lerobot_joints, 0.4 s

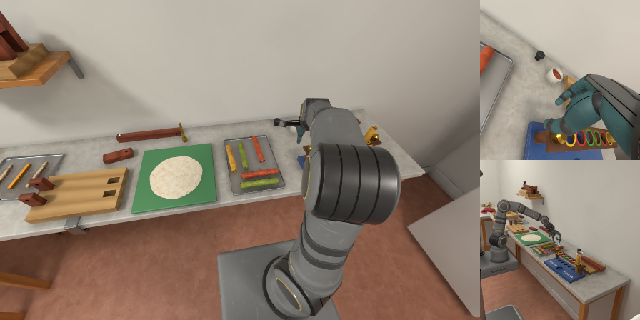R joints -26 7 -49 111 -1 27 6, 486 -160 149, -1 -4 -100, 90 -44 0, 17, tips 13 18 105, 13 60 106, 6 36 62. Torso joints 522. Base. Head -10 50. Camera 15 145 630, 63 -11 -77, -17 -99 0
{"j1.pos": -26.4, "j2.pos": 6.6, "j3.pos": -48.6, "j4.pos": 111.3, "j5.pos": -0.8, "j6.pos": 27.4, "j7.pos": 6.0, "grip.pos": 21, "thumb_x.pos": 12.5, "thumb_y.pos": 18.2, "thumb_z.pos": 104.7, "index_x.pos": 13.0, "index_y.pos": 59.8, "index_z.pos": 105.8, "middle_x.pos": 5.6, "middle_y.pos": 36.3, "middle_z.pos": 62.1, "t1.pos": 521.7, "forward.pos": 0.0, "left.pos": 0.0, "turn_left.pos": 0.0, "pan.pos": -9.9, "tilt.pos": 50.0}

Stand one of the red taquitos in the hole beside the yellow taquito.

{"j1.pos": -8.6, "j2.pos": 6.2, "j3.pos": -37.2, "j4.pos": 117.9, "j5.pos": 47.3, "j6.pos": 29.8, "j7.pos": -43.6, "grip.pos": 21, "thumb_x.pos": 12.5, "thumb_y.pos": 17.9, "thumb_z.pos": 104.7, "index_x.pos": 12.9, "index_y.pos": 59.6, "index_z.pos": 105.8, "middle_x.pos": 5.6, "middle_y.pos": 36.4, "middle_z.pos": 61.7, "t1.pos": 521.7, "forward.pos": -0.1, "left.pos": 0.0, "turn_left.pos": 0.0, "pan.pos": -9.8, "tilt.pos": 50.0}
